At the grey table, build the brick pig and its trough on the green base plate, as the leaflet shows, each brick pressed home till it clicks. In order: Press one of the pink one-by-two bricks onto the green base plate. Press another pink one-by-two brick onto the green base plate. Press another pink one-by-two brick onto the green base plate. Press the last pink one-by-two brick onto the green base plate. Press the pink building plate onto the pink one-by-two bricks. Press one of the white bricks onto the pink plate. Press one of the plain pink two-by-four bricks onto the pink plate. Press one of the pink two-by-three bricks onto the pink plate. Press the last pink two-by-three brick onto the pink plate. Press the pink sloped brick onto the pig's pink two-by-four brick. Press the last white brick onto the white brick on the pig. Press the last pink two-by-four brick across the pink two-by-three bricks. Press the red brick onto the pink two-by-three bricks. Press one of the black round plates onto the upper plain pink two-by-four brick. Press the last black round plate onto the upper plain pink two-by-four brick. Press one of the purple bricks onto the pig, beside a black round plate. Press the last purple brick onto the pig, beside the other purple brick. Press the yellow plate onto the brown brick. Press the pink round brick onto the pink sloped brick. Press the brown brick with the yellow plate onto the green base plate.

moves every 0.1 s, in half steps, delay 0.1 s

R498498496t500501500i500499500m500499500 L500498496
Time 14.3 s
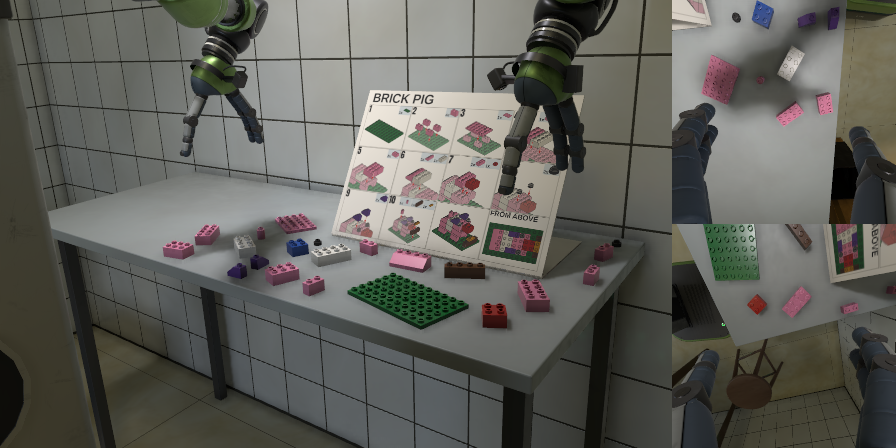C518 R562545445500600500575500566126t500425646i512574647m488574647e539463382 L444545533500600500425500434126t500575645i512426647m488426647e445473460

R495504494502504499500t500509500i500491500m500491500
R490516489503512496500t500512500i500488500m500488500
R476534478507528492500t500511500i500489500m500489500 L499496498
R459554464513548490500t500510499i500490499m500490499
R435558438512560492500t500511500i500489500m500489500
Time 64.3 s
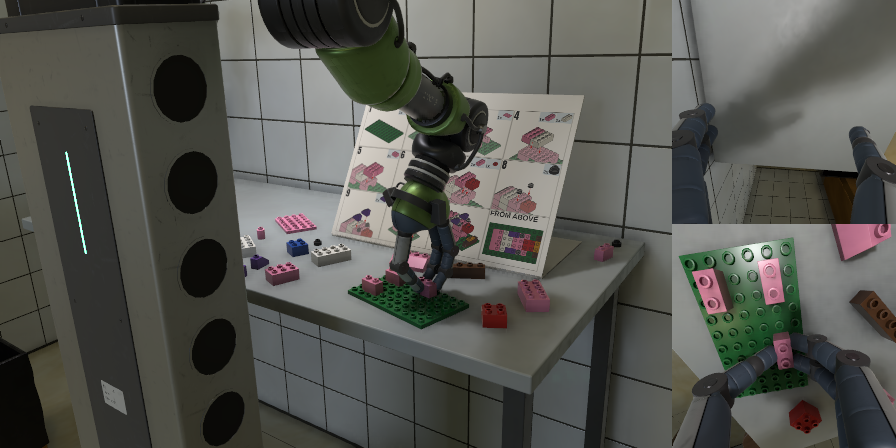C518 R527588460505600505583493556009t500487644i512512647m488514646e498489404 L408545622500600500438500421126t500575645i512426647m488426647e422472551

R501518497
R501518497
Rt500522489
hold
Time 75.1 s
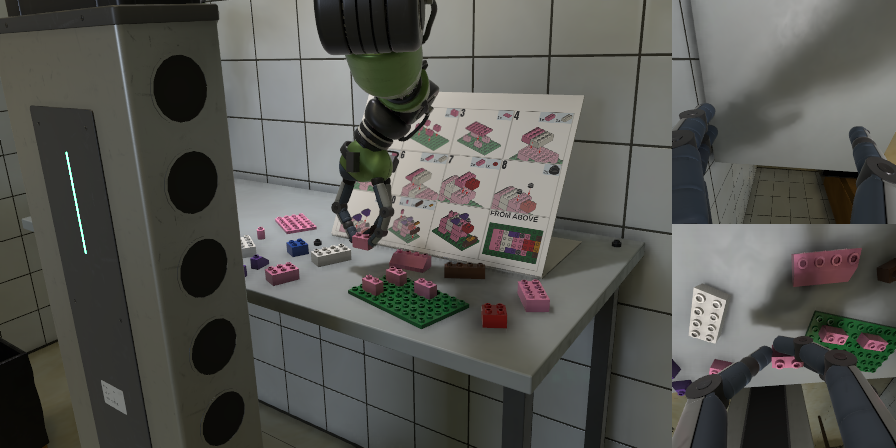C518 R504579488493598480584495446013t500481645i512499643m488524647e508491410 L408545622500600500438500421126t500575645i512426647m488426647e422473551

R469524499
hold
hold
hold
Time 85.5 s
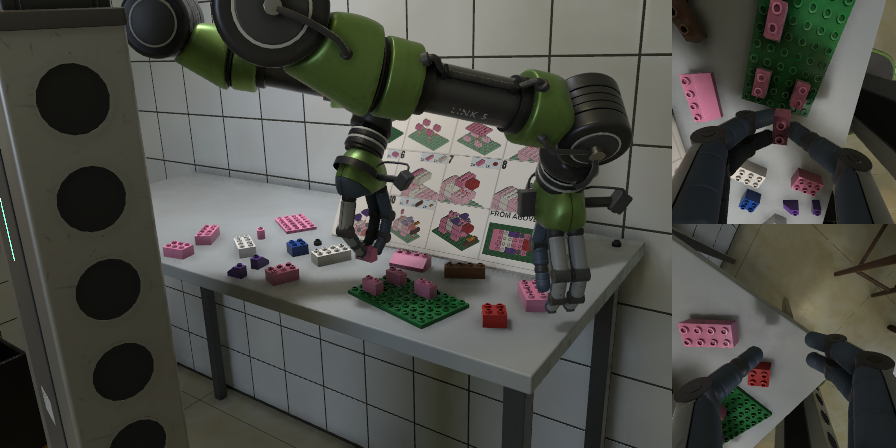C518 R563580429500600500504500400042t500470646i512529646m488529647e484492400 L507578470502600503432503427009t500511644i512484646m488484646e436492489

L552528394503526496500
L538528425501518497500
L523522454
hold
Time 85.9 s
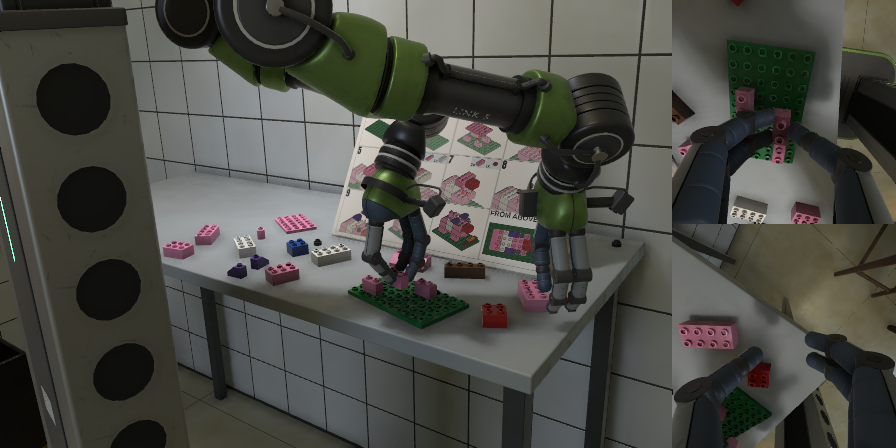C518 R563580429500600500504500400042t500470646i512529646m488529647e484492400 L516582454503600504422505437009t500511644i512484646m488484646e451489483

hold
L497502499500502500500
hold
hold
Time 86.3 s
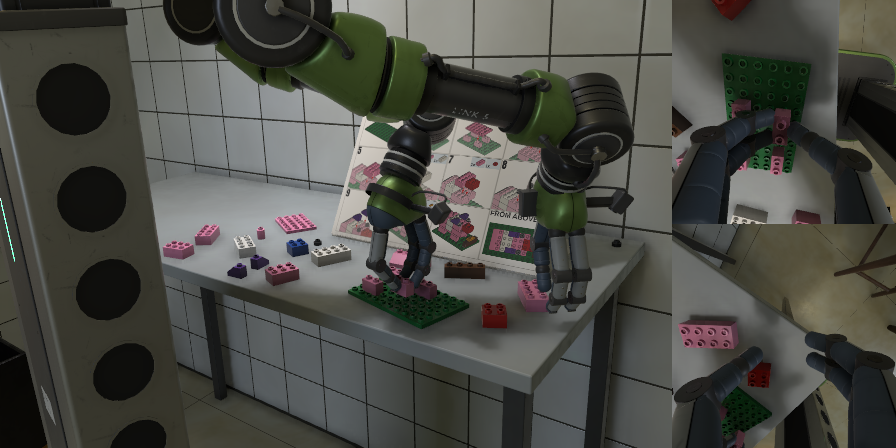C518 R563580429500600500504500400042t500470646i512529646m488529647e484492400 L517583452503600504422505438009t500511644i512484646m488484646e455488482

L498502501500502496500
L496508502499502494500
L496514502499502494500
L495518503500502496500t500480490
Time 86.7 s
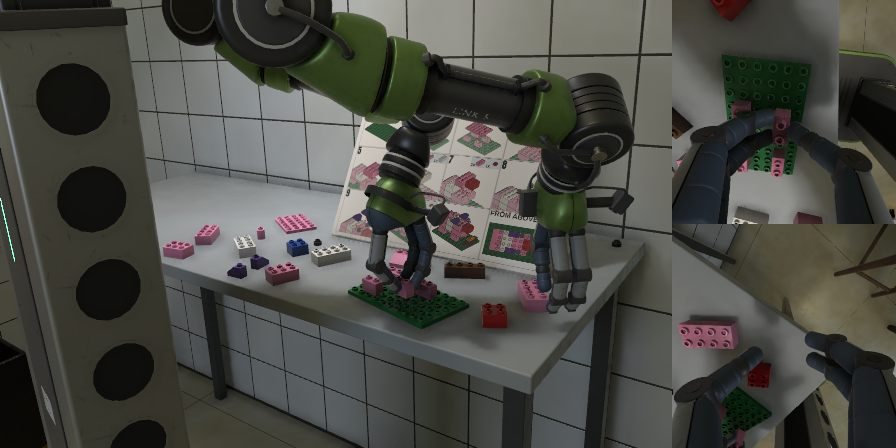C518 R563580429500600500504500400042t500470646i512529646m488529647e484492400 L517584452505600504421507439009t500511644i512484646m488484646e454488482

L495514503501502497500
hold
hold
hold
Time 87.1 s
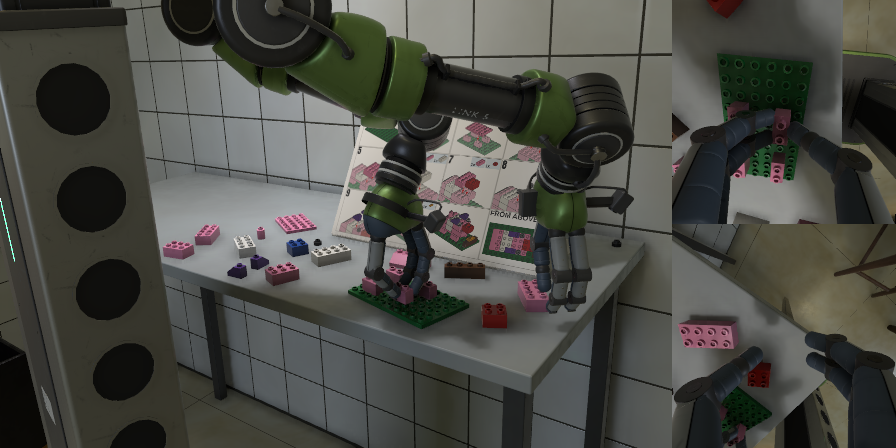C518 R563580429500600500504500400042t500470646i512529646m488529647e484492400 L517586453507600504421508440009t500511644i512484646m488484646e454488482

hold
hold
hold
L496498500
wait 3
L498502501
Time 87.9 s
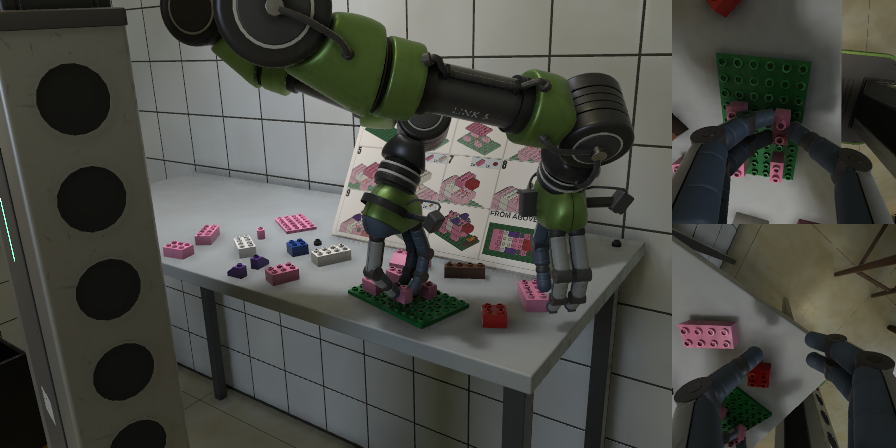C518 R563580429500600500504500400042t500470646i512529646m488529647e484492400 L517586453507600504421508440009t500511644i512484646m488484646e454489482

L501504502
L501506502
L500506500
L498506501
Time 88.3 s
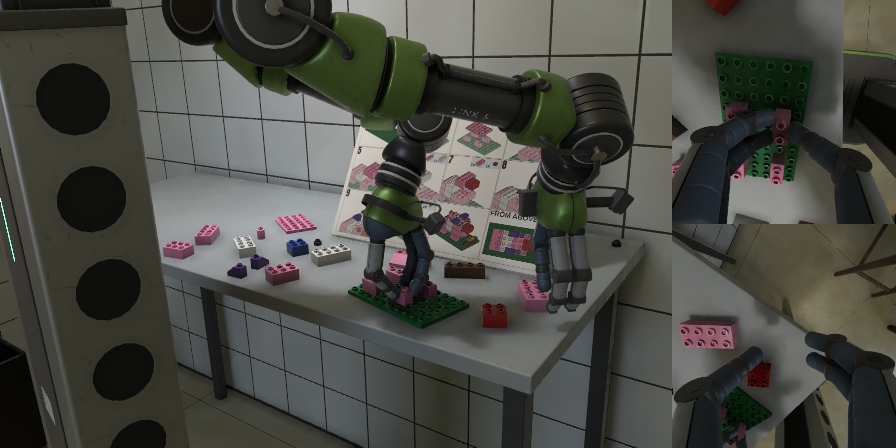C518 R563580429500600500504500400042t500470646i512529646m488529647e484492400 L517587453507600504421508440009t500511644i512484646m488484646e454488482

L498508501
L498512501
L498516501
L498518501
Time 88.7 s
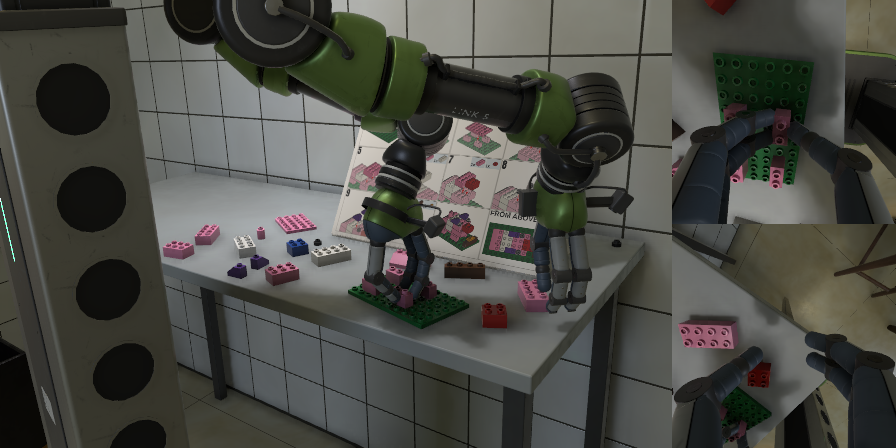C518 R563580429500600500504500400042t500470646i512529646m488529647e484492400 L517588453507600504421508440009t500511644i512484646m488484646e455488481

L498518501t500481491i500519492m500519492
L498518501
Lt500478489i500517494m500517494
hold
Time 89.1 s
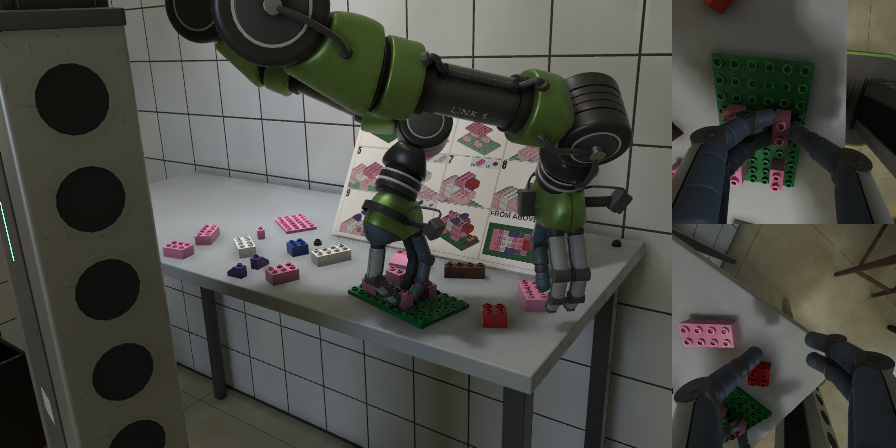C518 R563580429500600500504500400042t500470646i512529646m488529647e484492400 L517589453507600504421508440009t500511644i512484645m488484645e456488481

L498516501
L498508501
L498502501
L498500501
hold
L498502501
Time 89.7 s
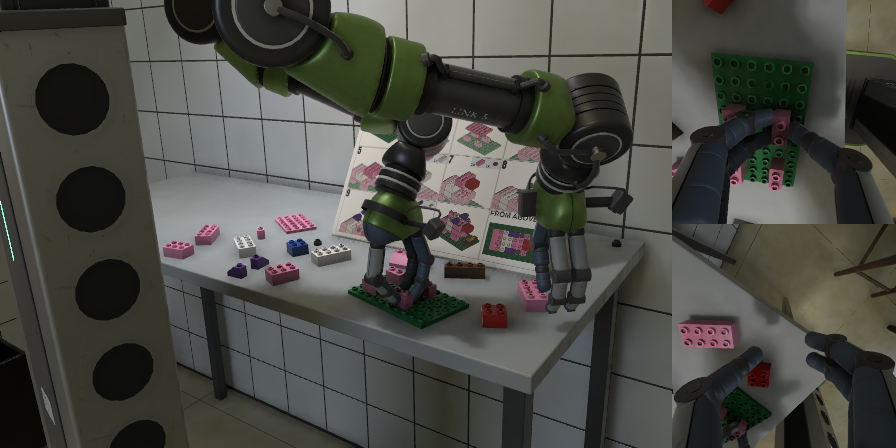C518 R563580429500600500504500400042t500470646i512529646m488529647e484492400 L517589453507600504421508440009t500510644i512484646m488484646e455488481

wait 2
L498500501t500489495i500509497m500509497
L498498501t500501500i500501500m500501500
L498496501t500502500i500499500m500499500
L498494501t500502500i500497500m500497500
L498486501t500503500i500496500m500496500
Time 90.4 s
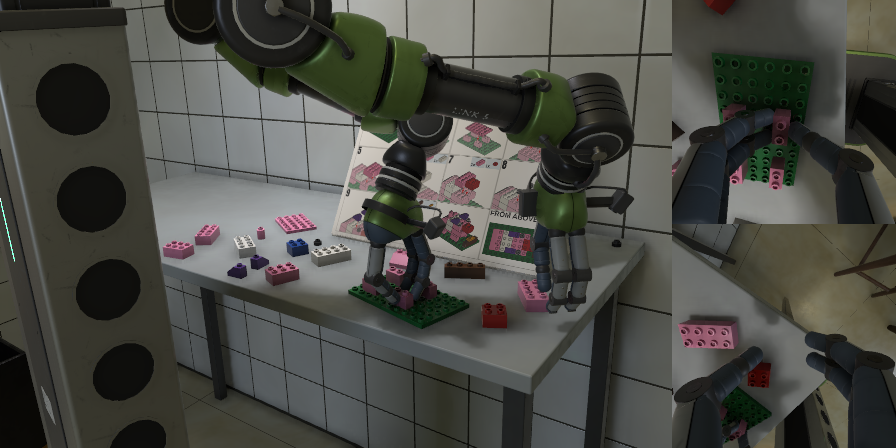C518 R563580429500600500504500400042t500470646i512529646m488529647e484492400 L517588453507600504421508440013t500512644i512482647m488482647e455488481

L497474499
L497462499t500503500i500499500m500499500
L497454499t500505501i500501500m500501500
L496458502t500505501
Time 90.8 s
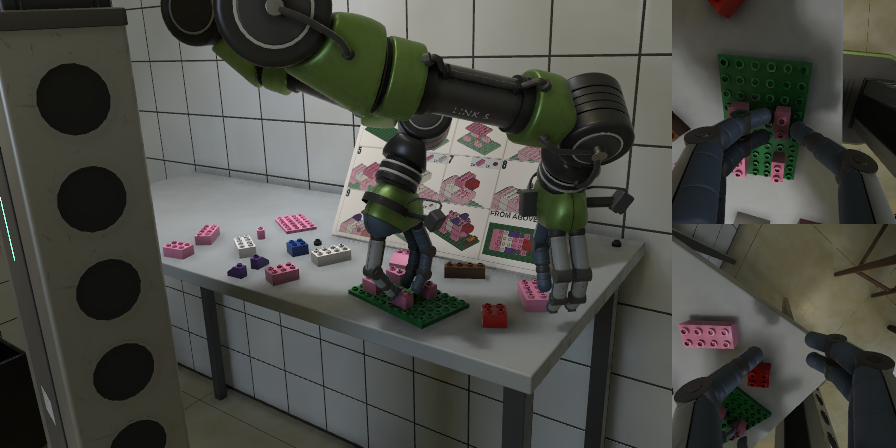C518 R563580429500600500504500400042t500470646i512529646m488529647e484492400 L517585453507600504421508440019t500515644i512479647m488479647e453489482

L498466501t500504501
hold
hold
Lt500501500
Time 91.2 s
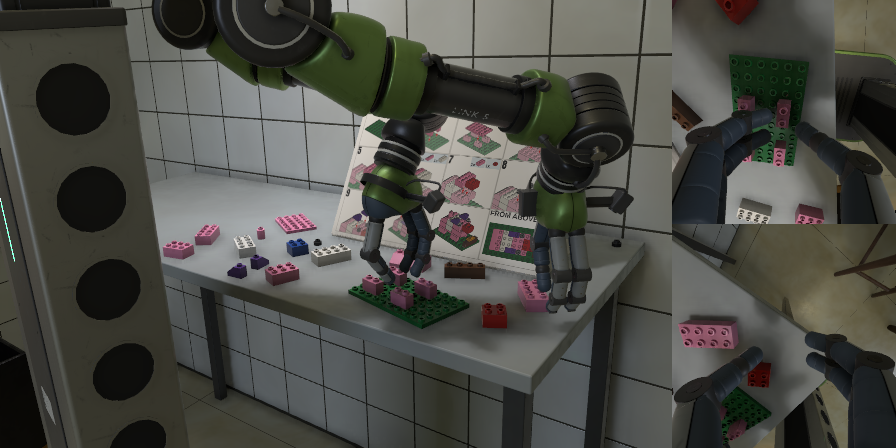C518 R563580429500600500504500400042t500470646i512529646m488529647e484492400 L517579453507600504421508440023t500520645i512480646m488480646e450490483

hold
L497498499
hold
Lt500503501i500497501m500497501
Lt500516504i500484504m500484504
Lt500535504i500468504m500468504
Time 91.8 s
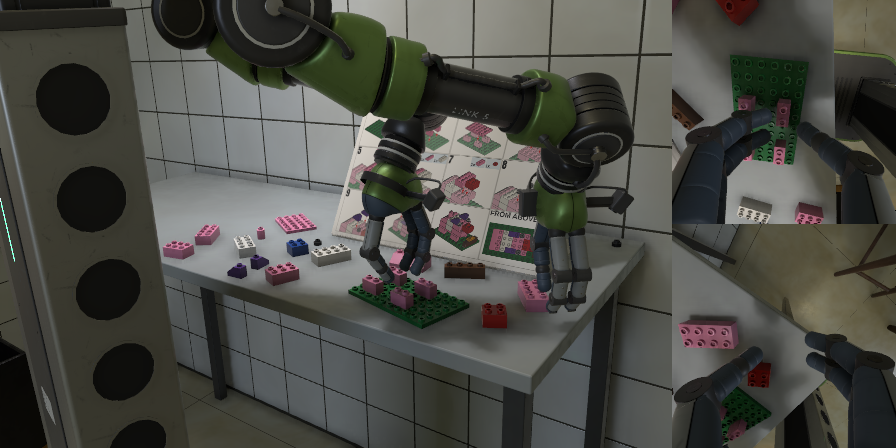C518 R563580429500600500504500400042t500470646i512529646m488529647e484492400 L517579453507600504421508440026t500522646i512479647m488479647e450490483

Lt500546500i500454500m500454500
Lt500536497i500464497m500464497
Lt500523495i500475495m500475495
hold
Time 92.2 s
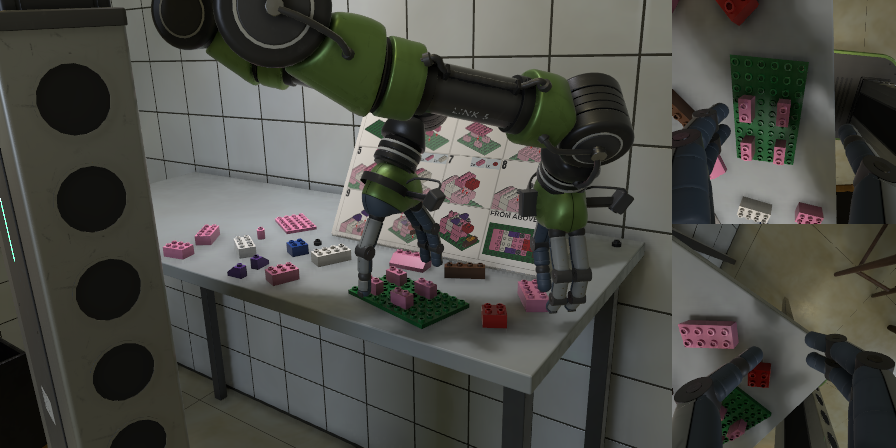C518 R563580429500600500504500400042t500470646i512529646m488529647e484492400 L517579453507600504421508440117t500568648i512434649m488434649e450490483

hold
hold
Lt500496500i500504500m500504500
Lt500482505i500518505m500518505
Lt500474506i500518505m500518505
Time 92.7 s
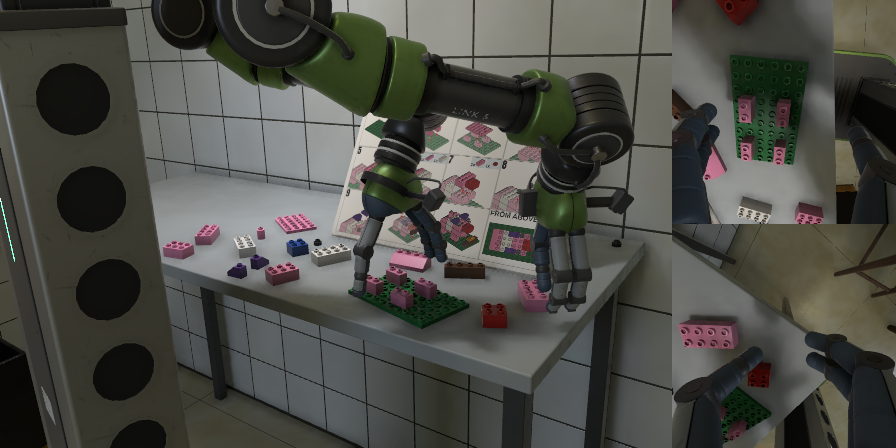C518 R563580429500600500504500400042t500470646i512529646m488529647e484492400 L517579453507600504421508440126t500572646i512429647m488429647e450490483

Lt500475505i500518504m500518504
Lt500482501i500519502m500518502
Lt500488499i500515501m500515501
Lt500490498i500512500m500512500
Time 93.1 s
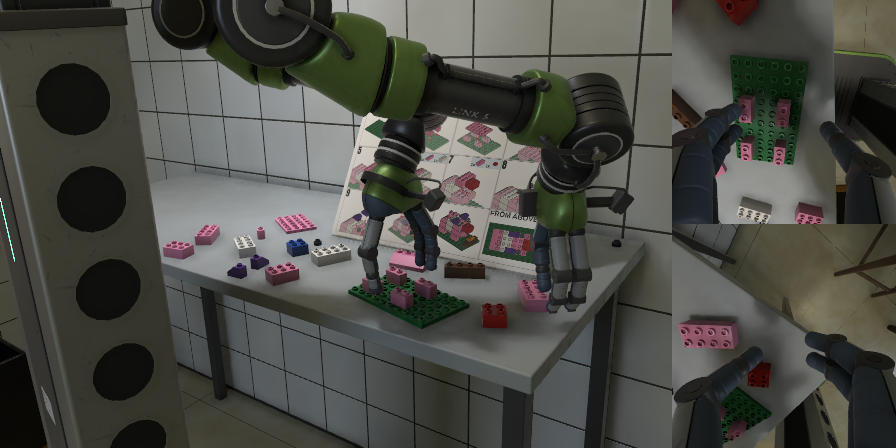C518 R563580429500600500504500400042t500470646i512529646m488529647e484492400 L517579453507600504421508440075t500544651i512452652m488452652e450490483

Lt500490497i500509499m500509499
Lt500491497i500507499m500507499
Lt500491496i500506498m500507498
Li500506498m500506498
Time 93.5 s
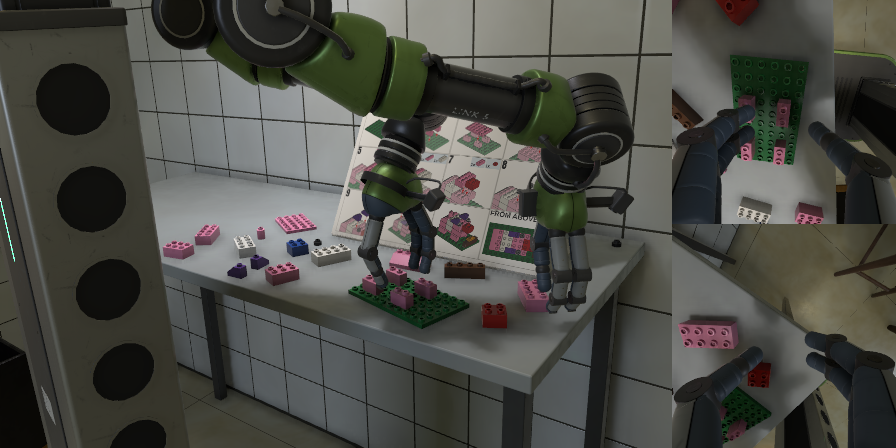C518 R563580429500600500504500400042t500470646i512529646m488529647e484492400 L517579453507600504421508440052t500532648i512464651m488463651e450490483

Li500505498m500506498
Li500505498m500505498
Li500505497m500505497
L496498506500496500500t500522500i500483498m500482498
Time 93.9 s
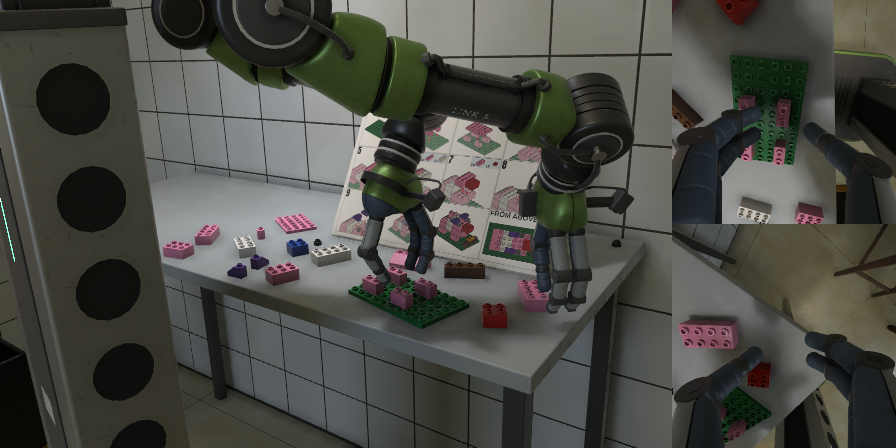C518 R563580429500600500504500400042t500470646i512529646m488529647e484492400 L517579453507600504421508440040t500528645i512470649m488470648e450490483

L491494518500490500500
L480490538500478500500i500483499
L464486564500462500500
L449486588498444501500t500502500
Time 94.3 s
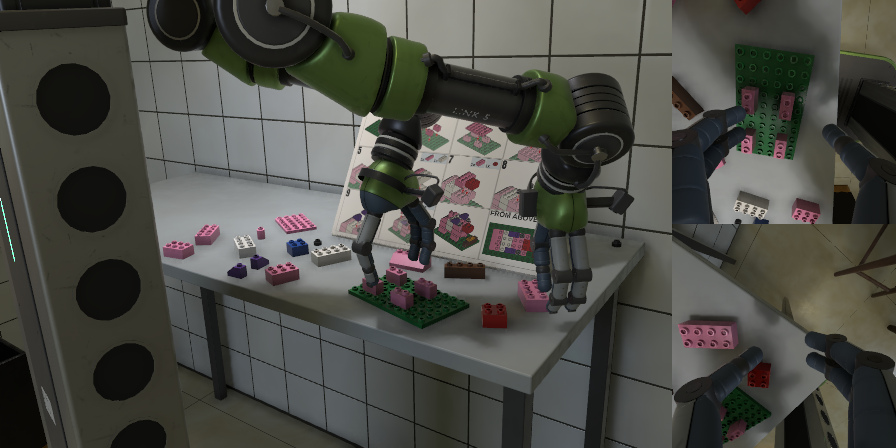C518 R563580429500600500504500400042t500470646i512529646m488529647e484492400 L515578456506600505425508434077t500548646i512454647m488453647e448490484

L435488606498426501500
L427490614498414501500
L423494614500408500500
L425496608500406500500
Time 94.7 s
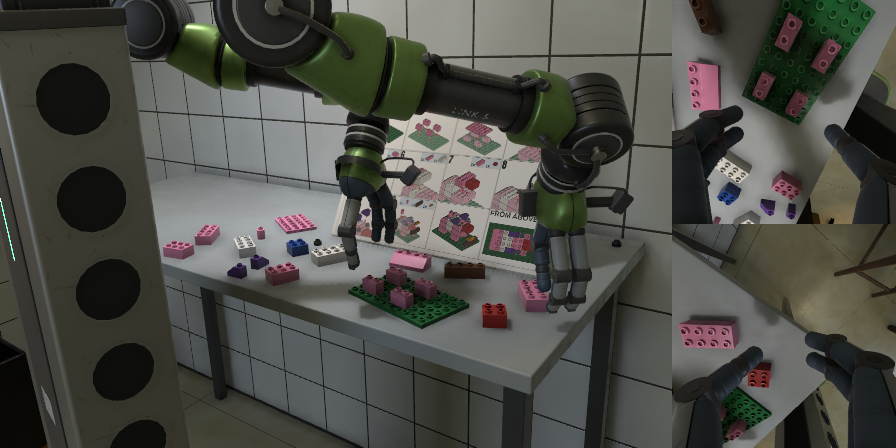C518 R563580429500600500504500400042t500470646i512529646m488529647e484492400 L505576472503600505456506410080t500549646i512452647m488452647e432492489

L428498605500406500500
L433498602498406501500
L439498601500406500500
L445500603500404500500
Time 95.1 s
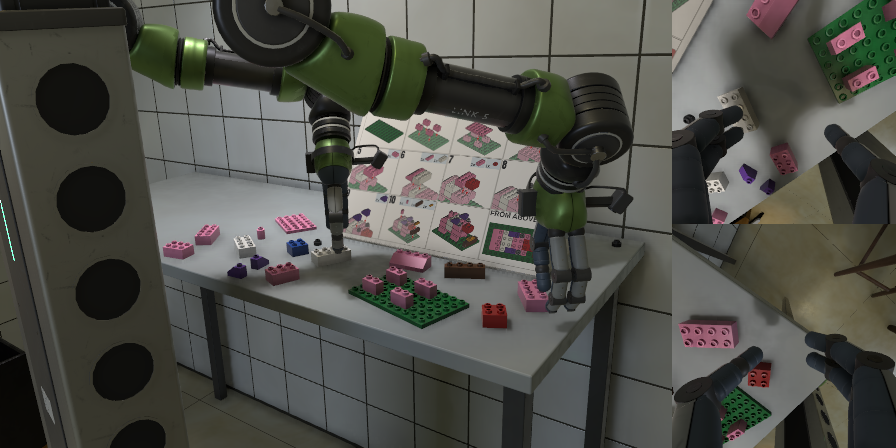C518 R563580429500600500504500400042t500470646i512529646m488529647e484492400 L494576489500600505507505400080t500549646i512452646m488452647e415492487

L450500605500404500500
L453500606500404500500
L458500608500406500500
L462500611502406499500
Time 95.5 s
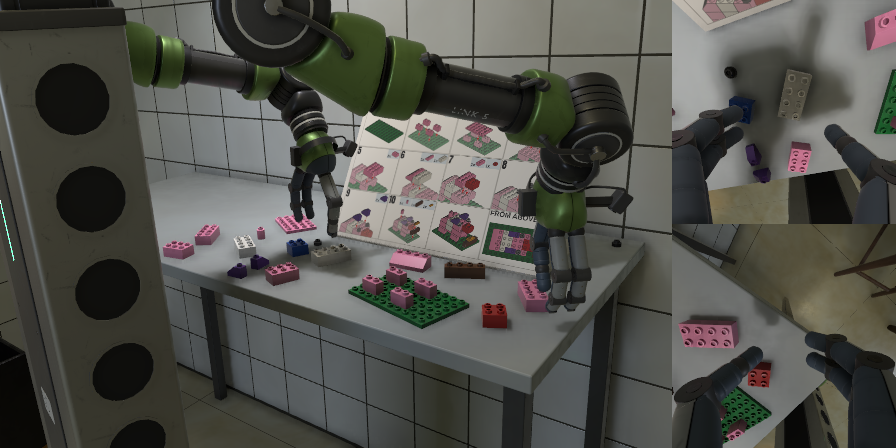C518 R563580429500600500504500400042t500470646i512529646m488529647e484492400 L486576506497600503557504418080t500549646i512452646m488452647e408490478

L466500615502406499500
L469500618502406499500
L472502624502406499500
L473506630502406499500
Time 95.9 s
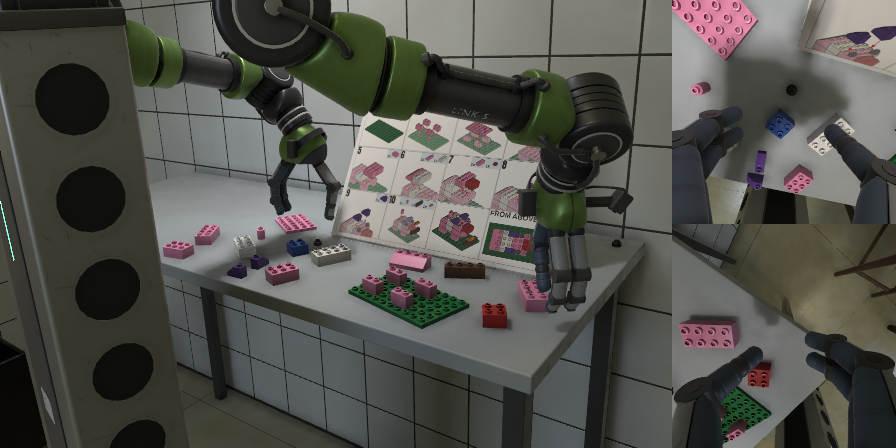C518 R563580429500600500504500400042t500470646i512529646m488529647e484492400 L480576524497600501590503457080t500549646i512452646m488452647e411489472

L471512635502404499500
L470522633502410499500
L468530625502420499500
L472534604502436499500
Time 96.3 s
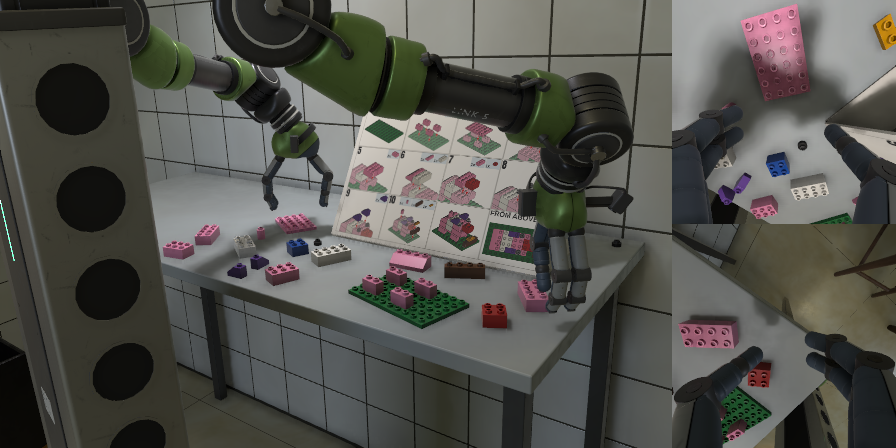C518 R563580429500600500504500400042t500470646i512529646m488529647e484492400 L475578545498600499600502508080t500549646i512452646m488452647e418491473

L478530575502454499500
L485522547503472501500
hold
hold
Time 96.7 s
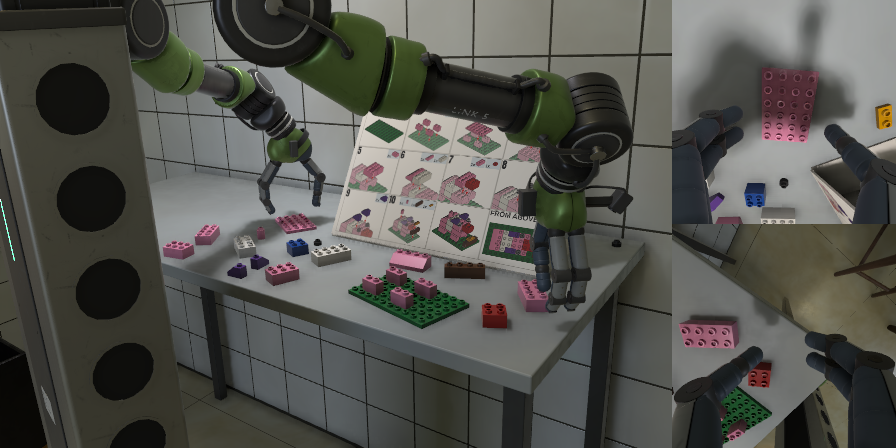C518 R563580429500600500504500400042t500470646i512529646m488529647e484492400 L472583557499600498595502533080t500549646i512452646m488452647e423492479

hold
hold
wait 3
L501500497
hold
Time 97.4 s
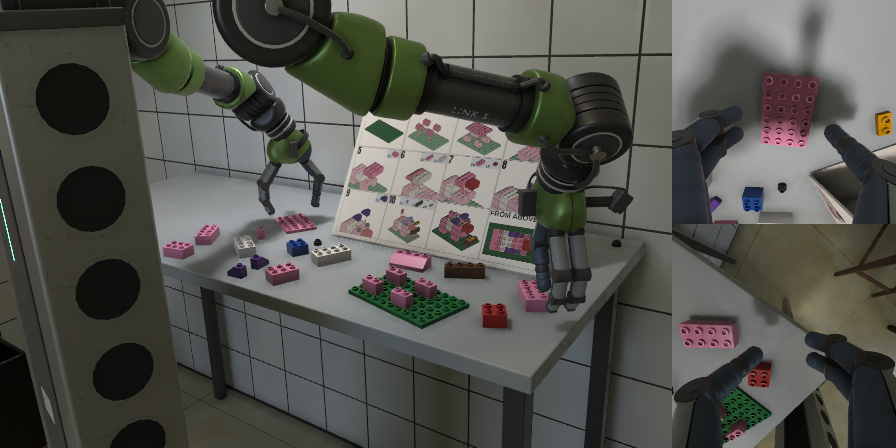C518 R563580429500600500504500400042t500470646i512529646m488529647e484492400 L472583557498600499594502534080t500549646i512452646m488452647e424492480

hold
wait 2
L500506500t500495499i500505498m500504499
L500514500
L501528502t500495498i500506497m500505498
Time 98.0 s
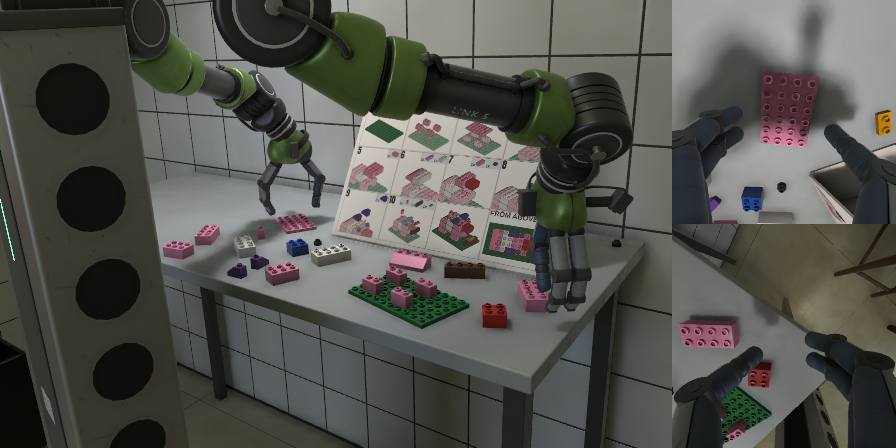C518 R563580429500600500504500400042t500470646i512529646m488529647e484492400 L472584557498600499594502534078t500549645i512453646m488453647e424492480

L501538502t500494493i500506493m500507493
L501540502t500495493i500505493
L500538500t500495493i500504493m500504493
L500530500t500495493i500504493m500504493
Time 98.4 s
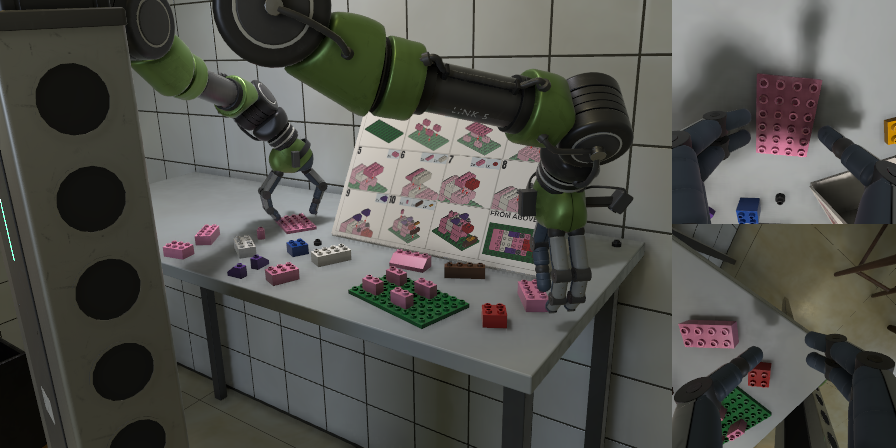C518 R563580429500600500504500400042t500470646i512529646m488529647e484492400 L472589557498600499594502534062t500541640i512462640m488461641e425492483

L497524499t500495493i500505493m500504493
L497514499t500495494i500505495m500505494
Lt500495496i500505497m500505496
Lt500495498i500504499m500505498
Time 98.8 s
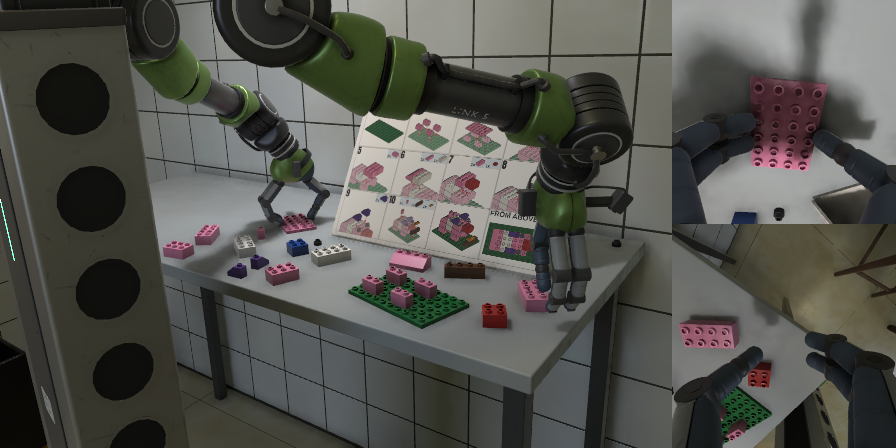C518 R563580429500600500504500400042t500470646i512529646m488529647e484492400 L472593558498600499594502534050t500534632i512468632m488467633e426492485

L499500498t500501500i500501500m500504499
Lt500498499i500502499m500500499
Lt500492497i500506498m500504499
Lt500487495i500509497m500507498
Lt500485494i500511496m500509497
Lt500485493
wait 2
L497490499
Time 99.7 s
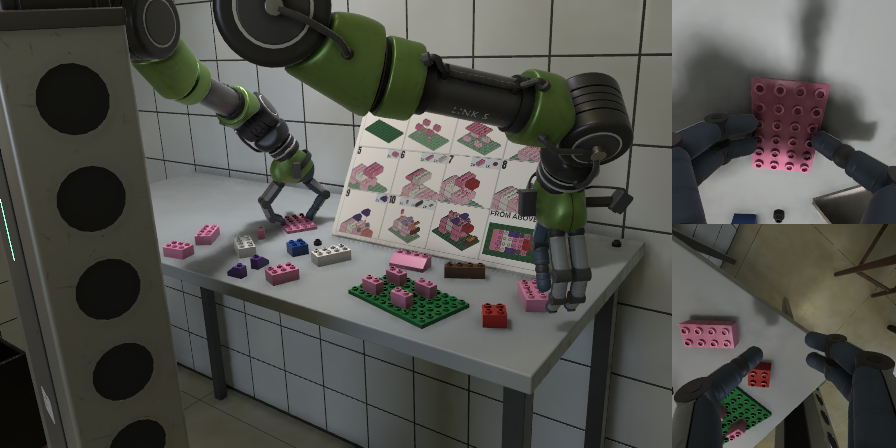C518 R563580429500600500504500400042t500470646i512529646m488529647e484492400 L472594558498600499594502534047t500533630i512469631m488469631e426492485

L499476498
L501458493502508499500
L504442480502520499500
L511436448500542500500
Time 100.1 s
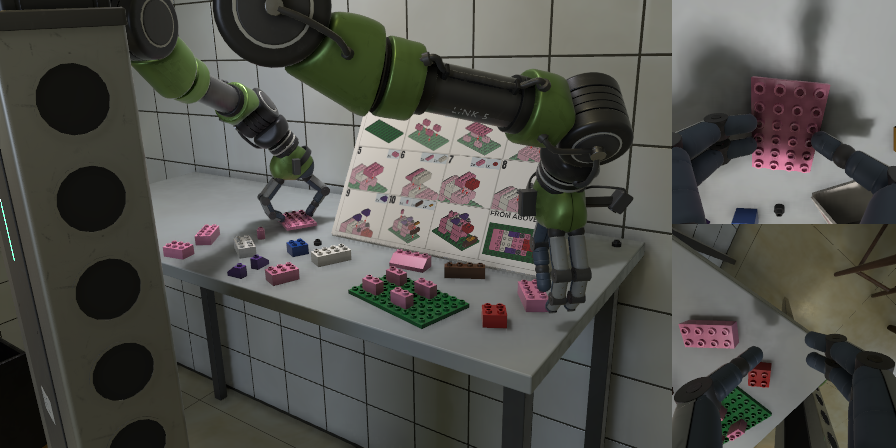C518 R563580429500600500504500400042t500470646i512529646m488529647e484492400 L472591557498600499594502533047t500533629i512469631m488469631e425492484

L518438416500564500500
L525454389498580501500
L529468378500590500500
L529484378497594499500
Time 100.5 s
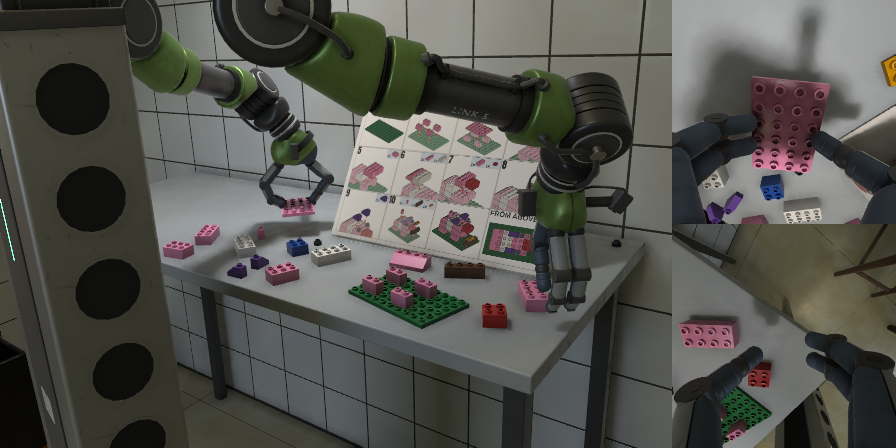C518 R563580429500600500504500400042t500470646i512529646m488529647e484492400 L475581547498600500600502504047t500533629i512469631m488469631e421491476

L530492380497594499500
L531498386497594499500
L531500388497594499500
L536500393497596499500
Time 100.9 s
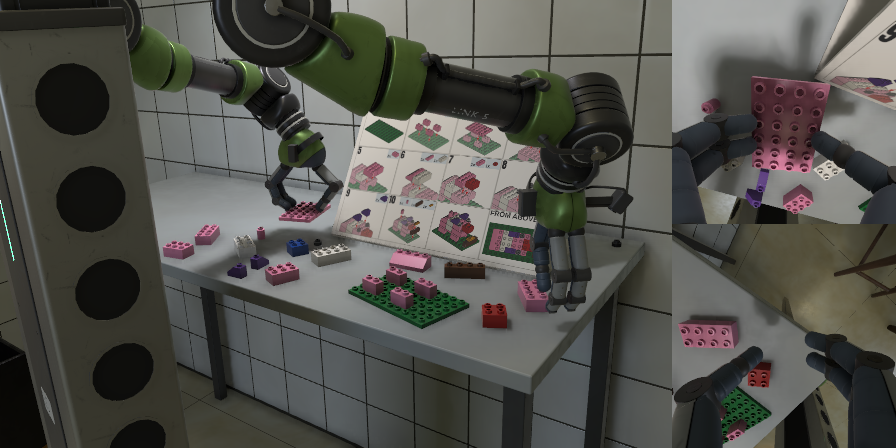C518 R563580429500600500504500400042t500470646i512529646m488529647e484492400 L480579528498600502589503455047t500533629i512469631m488469631e415490474

L539500395497596499500
L543500398497596499500
L545500399497596499500
L549500402500596500500
